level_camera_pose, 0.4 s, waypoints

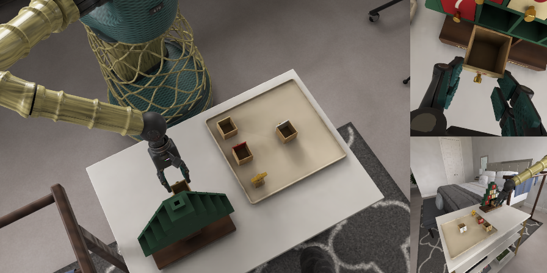R -177 1366 469, 20 90 -39, -89 1 -45, 53. Base. Camera 1491, -6 91 41, 100 6 0
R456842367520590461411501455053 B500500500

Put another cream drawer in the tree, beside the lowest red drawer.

R457841363520590460411500455048
